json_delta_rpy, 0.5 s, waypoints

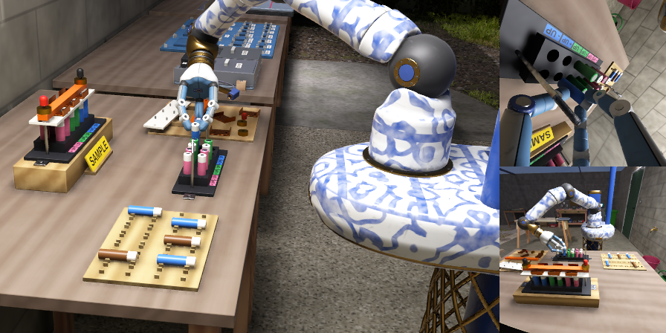R 478 -216 90, -7 78 -63, -4 63 78, 22, tips 0 -28 147, 13 4 150, -14 4 150. Base. Camera 269 1100 557, 6 -92 -39, -99 -9 5

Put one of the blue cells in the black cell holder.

{"arm": {"position": {"x": -3.0, "y": -0.9, "z": -9.1}, "grip": 0.05, "thumb": {"thumb_x": 0.0, "thumb_y": 0.0, "thumb_z": -0.7}, "index": {"index_x": -14.3, "index_y": -2.2, "index_z": -5.6}, "middle": {"middle_x": 13.8, "middle_y": -2.3, "middle_z": -5.2}}, "base": {"forward": 0.1, "left": -0.1, "turn_left": 0.0}}
